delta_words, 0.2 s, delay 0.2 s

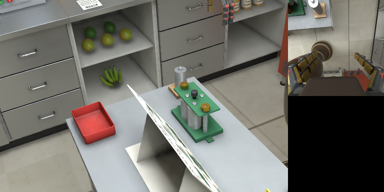R 244 731 1472, 0 100 0, -37 0 93, 127. Base. Camera 968, -5 60 80, 100 9 0

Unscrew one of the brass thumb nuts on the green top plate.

R left 42 near 76 cw 36 close 56 B500500500
